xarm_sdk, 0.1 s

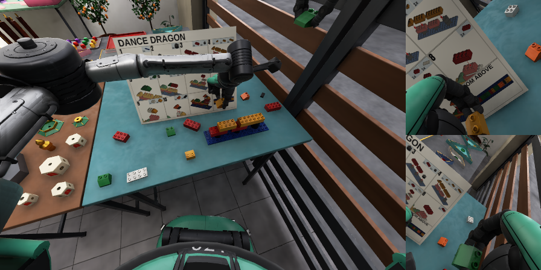R 550 -201 1129, -1 0 -100, 94 34 -1, 26, tips 15 25 124, 24 66 125, 6 66 125, -10 43 56, -22 42 51. L 560 -46 879, -1 0 -100, -97 -25 1, 26, tips 15 -24 125, 25 -64 126, 6 -65 125, -10 -43 56, -22 -42 51. Base. Head 3 44. Camera 168 4 1223, 57 4 -82, 5 -100 -1
right.set_servo_cartesian([549.6, -201.5, 1128.8, -179.7, -0.4, 109.8])
right.set_gripper_position(228)
right.move_thumb(15.2, 25.3, 124.3)
right.move_index(23.5, 65.9, 125.4)
right.move_middle(5.6, 66.2, 125.2)
right.move_ring(-10.0, 43.3, 55.6)
right.move_little(-21.9, 41.6, 50.7)
left.set_servo_cartesian([560.5, -45.7, 879.1, 179.6, 0.2, -75.5])
left.set_gripper_position(228)
left.move_thumb(15.1, -23.7, 124.6)
left.move_index(24.8, -63.7, 125.7)
left.move_middle(5.8, -65.2, 124.9)
left.move_ring(-10.3, -43.0, 55.9)
left.move_little(-22.0, -41.9, 50.7)
base.move(0.0, 0.0, 0.0)
head.move(3.0, 44.1)

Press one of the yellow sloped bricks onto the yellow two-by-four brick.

right.set_servo_cartesian([544.7, -200.9, 1131.8, -180.1, -0.2, 109.8])
right.set_gripper_position(95)
right.move_thumb(17.7, 53.4, 115.2)
right.move_index(21.7, 51.2, 121.2)
right.move_middle(5.3, 53.2, 120.1)
right.move_ring(-10.1, 43.6, 55.5)
right.move_little(-21.1, 40.8, 51.4)
left.set_servo_cartesian([557.0, -45.5, 881.7, 179.8, -0.3, -75.5])
left.set_gripper_position(99)
left.move_thumb(19.2, -53.9, 114.5)
left.move_index(21.8, -47.2, 119.8)
left.move_middle(6.1, -52.6, 119.1)
left.move_ring(-10.6, -42.5, 55.6)
left.move_little(-21.5, -41.9, 50.6)
base.move(-46.8, -2.5, 2.3)
head.move(3.0, 43.9)
